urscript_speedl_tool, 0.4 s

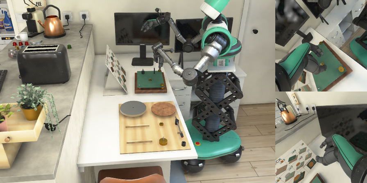R 37 653 2191, -68 64 -36, -47 -1 88, 20, tips 14 23 124, 15 71 126, 7 44 74, -10 40 66, -22 39 59. L 156 836 1855, -1 100 2, -20 1 -98, 37, tips 15 -21 124, 23 -73 126, 6 -73 125, -10 -40 66, -22 -39 60. Base. Camera 1034, -1 49 87, 100 2 0

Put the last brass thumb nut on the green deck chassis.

speedl(in_tool([0.000, 0.000, 0.000, 0.00, 0.00, 0.00]), a=5) # right
rq_move(202) # right
set_thumb([0.000, 0.000, 0.000]) # right
set_index([0.000, 0.000, 0.000]) # right
set_middle([0.000, 0.000, 0.000]) # right
set_ring([0.000, 0.000, 0.000]) # right
set_little([0.000, 0.000, 0.000]) # right
speedl(in_tool([0.020, 0.125, -0.013, 0.00, -0.01, -0.31]), a=5) # left
rq_move(156) # left
set_thumb([0.000, 0.000, 0.000]) # left
set_index([0.000, 0.000, 0.000]) # left
set_middle([0.000, 0.000, 0.000]) # left
set_ring([0.000, 0.000, 0.000]) # left
set_little([0.000, 0.000, 0.000]) # left
set_base([0.000, 0.000, 0.000])
